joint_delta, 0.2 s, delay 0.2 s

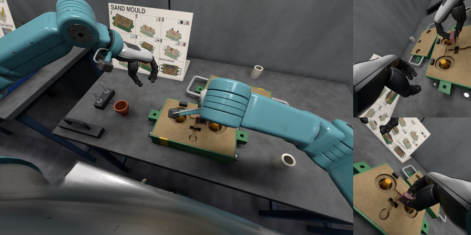R joints 69 10 -75 123 31 -113 83, 390 17 151, 0 0 -100, 99 10 0, 8, tips 15 36 124, 24 59 125, 6 59 125. L joints 61 65 -46 127 73 -72 20, 440 230 201, 0 0 -100, -82 58 0, 26, tips 15 -26 124, 23 -67 125, 6 -67 125. Torso joints 334. Base. Camera 126 22 526, 52 17 -84, 30 -95 0

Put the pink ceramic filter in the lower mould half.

R520481409456492537601492t502521492i498490497m499490496 L500501501501501500500501t500500500i500500500m500500500 B500500500
